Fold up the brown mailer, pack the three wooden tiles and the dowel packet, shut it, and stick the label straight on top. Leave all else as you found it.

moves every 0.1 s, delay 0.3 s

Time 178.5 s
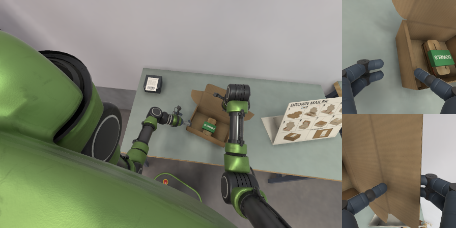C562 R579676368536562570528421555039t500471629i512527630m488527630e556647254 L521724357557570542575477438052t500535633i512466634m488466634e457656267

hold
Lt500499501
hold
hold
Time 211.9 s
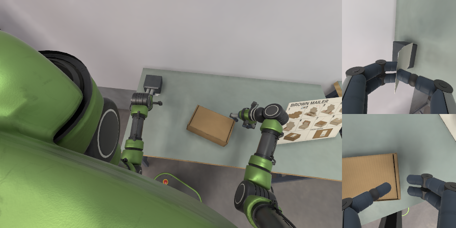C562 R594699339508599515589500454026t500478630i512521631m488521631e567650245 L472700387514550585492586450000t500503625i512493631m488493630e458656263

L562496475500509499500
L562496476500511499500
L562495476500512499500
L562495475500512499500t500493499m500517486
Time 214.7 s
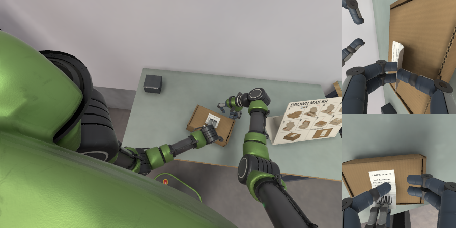C562 R581705356496600501589504454026t500478630i512521631m488521631e570639266 L558716343538556574474583451000t500504626i512493630m488493630e464656276

R470515505
R471517504
R474520504
R481525503 L500499500
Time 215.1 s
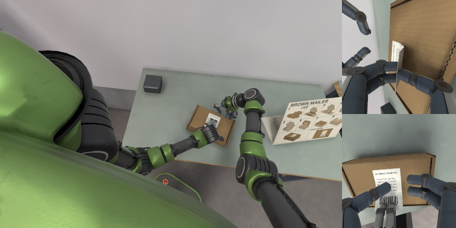C562 R575709357496600501589504454026t500478630i512521631m488521631e568639266 L559716344537556574475583450000t500504626i512493630m488493630e465656276

R488528501 L500499500
R495526500
R498520499
R499512499
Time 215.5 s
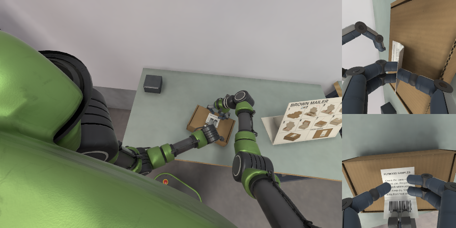C562 R567717359497600501589503454026t500478630i512521631m488521631e565637269 L559716344537556574475583450000t500504626i512493630m488493630e465656276

hold
hold
hold
hold
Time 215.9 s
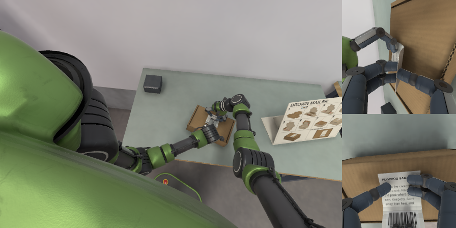C562 R566723359496600501589504454026t500478630i512521631m488521631e565636271 L559716344537556574475583450000t500504626i512493630m488493630e465656276

R500501499 Li500518483m500518483
R500506499
R500508499
R500508498
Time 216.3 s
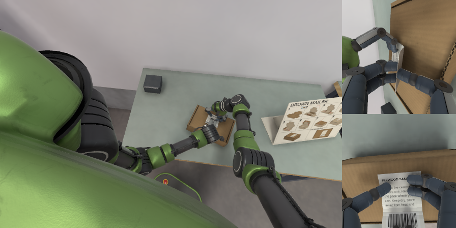C562 R566723359496600501589504454026t500478630i512521631m488521631e565635272 L559716344537556574475583450000t500504626i512493630m488493630e465656276

R500508498
hold
hold
Ri500500502
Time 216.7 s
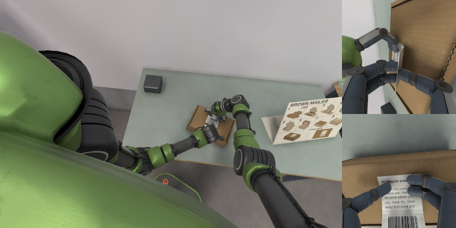C562 R567724359496600502589504454026t500478629i512521630m488521630e566634273 L559716344537556574475583450000t500504627i512494630m488494630e465656277

Rt500499502
hold
hold
R499508497i500501503m500500502
Rt500498503 Lt500494498i500513489m500514489
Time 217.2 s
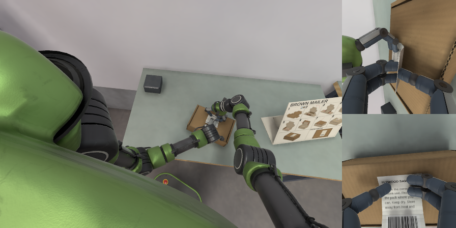C562 R567724360497600502589504454026t500478628i512521629m488521630e566634274 L560716345537556574475583450000t500505627i512494630m488494630e466656277

R499507497 Lt500498500i500505496m500505496
Ri500501503m500501502 Lt500501500i500499500m500499500
Ri500501503 Lt500502500i500498500m500498500
Lt500504500i500497500m500497500
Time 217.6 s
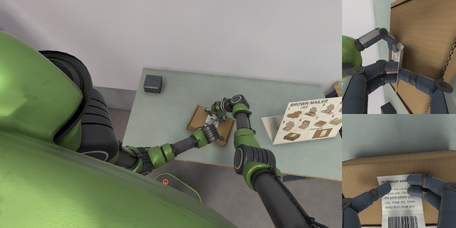C562 R567724360497600502589504454026t500478629i512521630m488521630e566634274 L560716345537556574475583450000t500505627i512494630m488494630e466656277

Lt500505500i500496499m500496499
Lt500510501i500493500m500493500
Lt500511501
R499507496t500497502i500502503 Lt500510502
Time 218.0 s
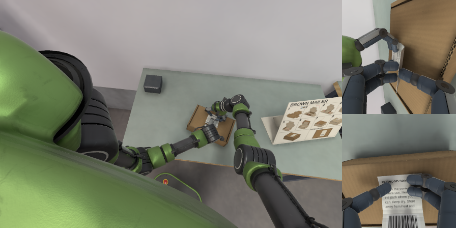C562 R567724360497600502589504454026t500478629i512521630m488521631e566634274 L559716345537556574475583450000t500508628i512491630m488491631e466656277

Lt500507501m500498500
Lt500504501
Rt500497503 L499500499t500501501i500499500
L498500497
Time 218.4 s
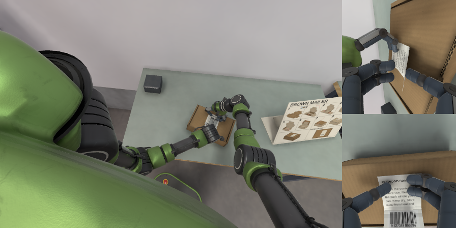C562 R567724360497600502589504454026t500478629i512521630m488521631e566634274 L559716345537556574475583450017t500519629i512485630m488485631e466656277

L497500495t500498500
Rt500496502 L497500494t500497500
L496500492t500497500
Ri500503503m500502501 L495500490t500497500
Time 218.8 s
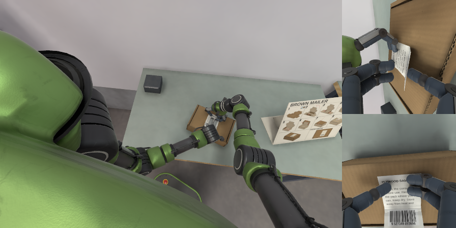C562 R567724360497600502589504454025t500478630i512521631m488521631e566634274 L559716344537556574475583450020t500521630i512484630m488484630e465656277

L493500487t500497499
L492499485t500496497
L490499481
L489498480t500496496
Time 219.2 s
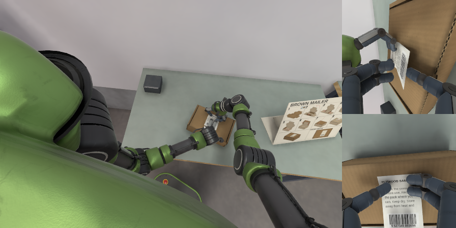C562 R567724360497600502589504454026t500478629i512521630m488521631e566634273 L558716342537555575475583450019t500520632i512484630m488484630e464656276

Ri500504503 L493499486t500499499
Rm500502500 L497500494
Lt500501501
R499508496
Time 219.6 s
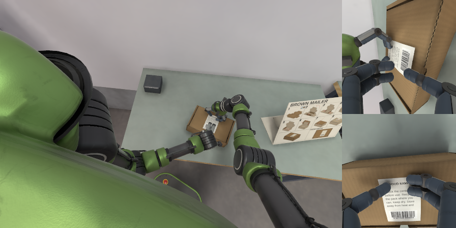C562 R567724360497600502589504454026t500477630i512520631m488521631e566634274 L555715336537556574475583450015t500516629i512484630m488484630e459657274

hold
Ri500505503
hold
Rm500500501
L501500501
Rm500499501
hold
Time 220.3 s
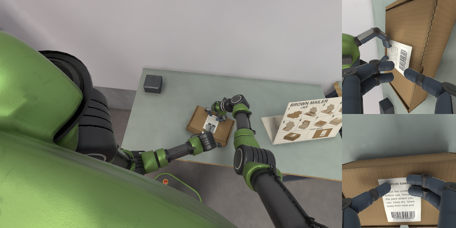C562 R567724360497600502589504454027t500478629i512521630m488522630e566634274 L555716336537556574475583450016t500517629i512484630m488484630e459657274

hold
R499500496i500505504m500499501 L482492492502500499500
R499492494t500497503i500506504 L464484484503501498500
R494488485 L449477478505501498500
R488488474t500500501m500500499 L447475477505501497500
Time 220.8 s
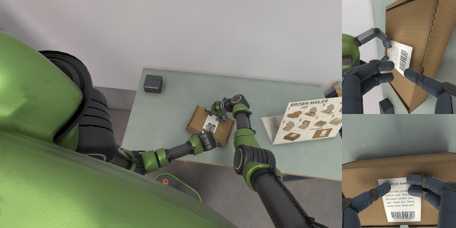C562 R567724360497600502589504454027t500478629i512521630m488522631e566634274 L555716336537556574475583450016t500517629i512484630m488484630e459657274

R483492466t500502498i500499498 L460481482
R483499464499500499500t500503497i500496497 L478489489
R488506474t500502498i500496497
R494511486 L499499499501500500500
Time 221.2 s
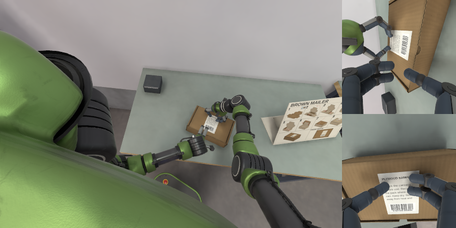C562 R565721354497600501589504454032t500475632i512526634m488521631e563642262 L540709329539552576477586454016t500517630i512484630m488484630e439654266

hold
hold
R499501499i500499500
hold
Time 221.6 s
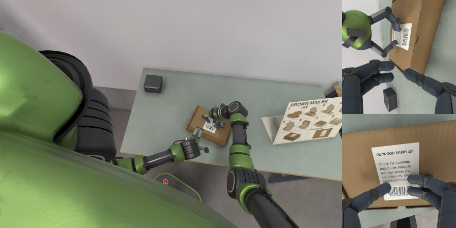C562 R561722348498600501589503454027t500477630i512522631m488521630e561646258 L537707328540550577477587455016t500517630i512484630m488484630e437654267

hold
hold
hold
hold
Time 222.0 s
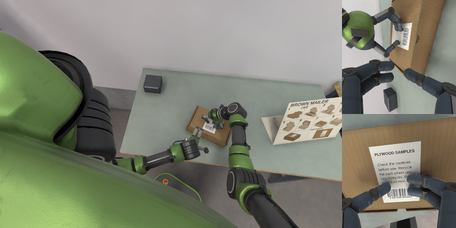C562 R561723347497600500589503454027t500477630i512521631m488521630e561646257 L536707328540550577477587456016t500517630i512484630m488484630e437654266

R501499500
R501499500
hold
hold
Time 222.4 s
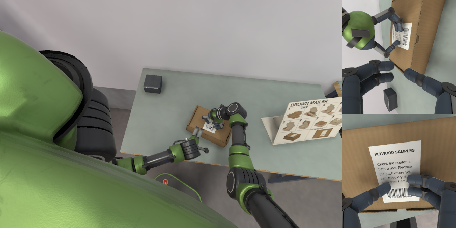C562 R561723347497600500589503454027t500477630i512521631m488521630e561646257 L537707328540550577477587456016t500517630i512484630m488484630e437654266

R500500499
R500503500501500501500
R500507501502500501500
R500508501
R500509500
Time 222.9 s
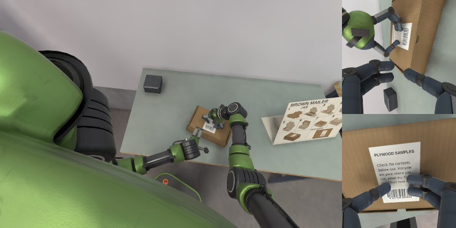C562 R561723347497600500589503454027t500477630i512521631m488521630e561646257 L537707328540550577477587456016t500517630i512484630m488484630e437654266

R500507499
R499506499m500500501
R498505496i500501502
R496505492
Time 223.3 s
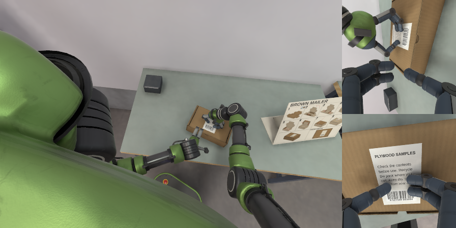C562 R561724349497600503589504454026t500478629i512521629m488521630e561645259 L537707328540550577477587456016t500517630i512484630m488484630e437654267

R493505487t500499502
R491505482
R490505480
R491506480t500498502
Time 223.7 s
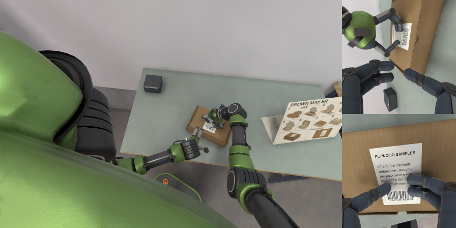C562 R561724348497600503589504454026t500478629i512521630m488521630e561646257 L537707328540550577477587456016t500517630i512484630m488484630e437654267

Ri500502503
Rt500497502m500501502
hold
Ri500503502m500501501
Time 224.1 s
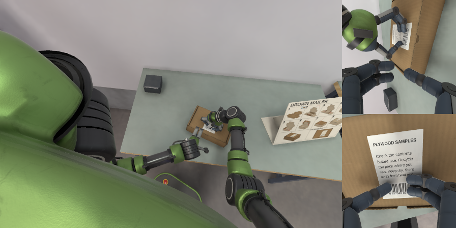C562 R559724344497600503589504454025t500479629i512520630m488521630e559648252 L537707328540550577477587456016t500517630i512484630m488484630e437654266

R498506494
Ri500504502m500502501
hold
R500494494t500490501i500512502m500509501
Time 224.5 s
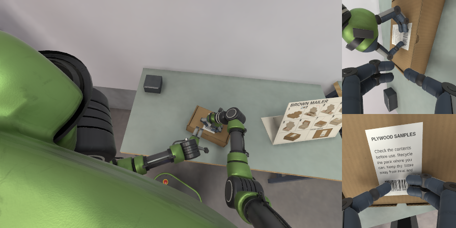C562 R558724343497600503589504454025t500478629i512520630m488520631e559649250 L537707328540550577477587456016t500517630i512484630m488484630e437654267

R504473494t500488501i500513502m500511501
R513455493t500489500i500513501m500510500
R526446491t500499499i500503499m500502499 L500499499
R536449486t500503499i500497499m500498499
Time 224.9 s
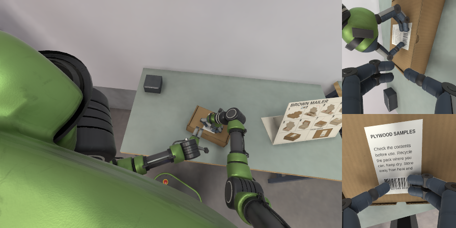C562 R558722341496600502589504454040t500471630i512528632m488527631e559650249 L537707328540550577477587456016t500517630i512484630m488484630e437654266

R543453484i500495499
R538462485
R525477490t500501500
hold
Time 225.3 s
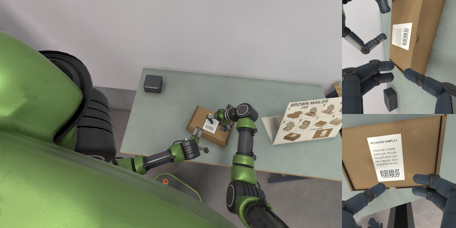C562 R566707339496600503589504454044t500469630i512531631m488529631e560651246 L537707328540550577477587456016t500517630i512484630m488484630e437654266

hold
hold
hold
R500499499
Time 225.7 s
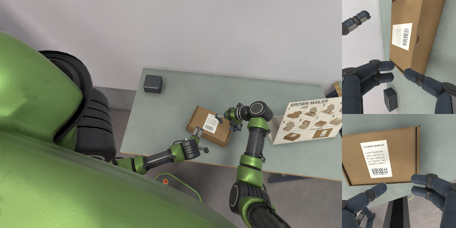C562 R574700336496600502589504454041t500471630i512528631m488528631e562651245 L536707328540550577477587456016t500517630i512484630m488484630e437654266

hold
hold
hold
R499499499
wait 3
R507492488t500496500i500504500m500504500 L488492505t500504500i500496500m500496500
R515485478t500488511i500512511m500513511 L475485511t500513500i500488500m500487500
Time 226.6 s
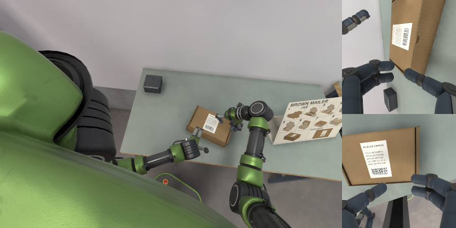C562 R574700336496600502589504454040t500471630i512528631m488528631e563651245 L537707328540550577477587456016t500517630i512484630m488484630e437654266

R521479470m500511511 L465479516t500515500i500486500m500485500
R523477467t500492509m500508509 L462477517t500511500i500489500
R523476467i500503503 L461476518
R522478469 L463478518
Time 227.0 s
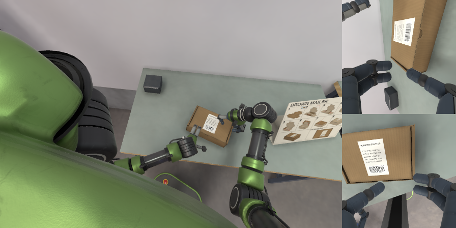C562 R577697332496600502589504454056t500463635i512536637m488536637e563651243 L532705330540550577477587455030t500524630i512477630m488477631e434653264

R516484478 L473484513
R509492487
hold
hold
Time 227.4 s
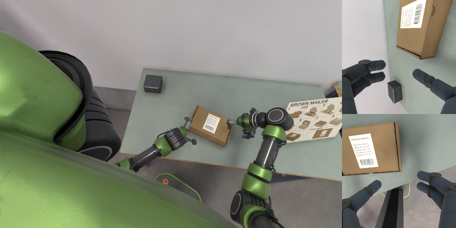C562 R585690322496600503589504454066t500458641i512541642m488541642e564653238 L520697336540550577477587455046t500532630i512469631m488469631e430650256

hold
hold
hold
hold
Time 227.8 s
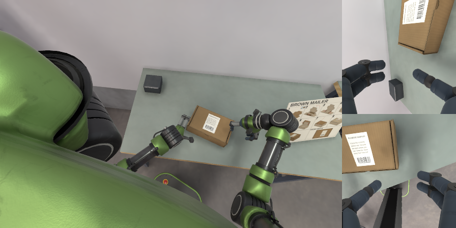C562 R586688320496600502589504454066t500458641i512541642m488541642e564653237 L518696338540550577477587456046t500532630i512469631m488469631e429650253

R499499499 L499499498
hold
hold
hold
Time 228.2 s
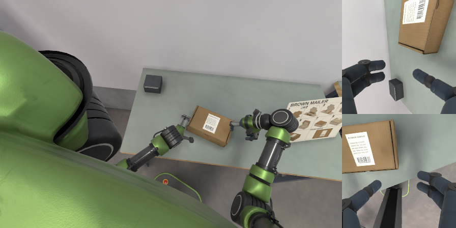C562 R586688320496600502589504454066t500458641i512541642m488541642e564653237 L518696338540550577477587456046t500532630i512469631m488469631e429649253

hold
hold
hold
hold
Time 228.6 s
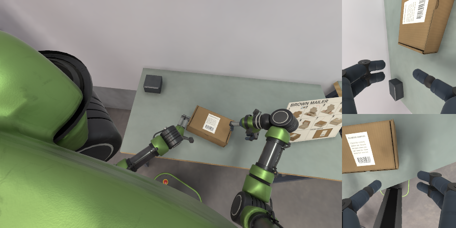C562 R586688320496600502589504454066t500458641i512541642m488541642e564653237 L518696337540550577477587456046t500532630i512469631m488469631e429649253

done
